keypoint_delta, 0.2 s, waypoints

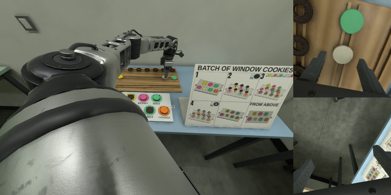R 305 99 -61, 0 100 0, -54 0 84, 110. L 134 449 601, 0 100 0, -4 0 -100, 58. Base. Head 57 50. Camera 499, 0 77 64, 100 0 0

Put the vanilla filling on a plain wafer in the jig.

R500500500 L500513500 B500500500 E500500
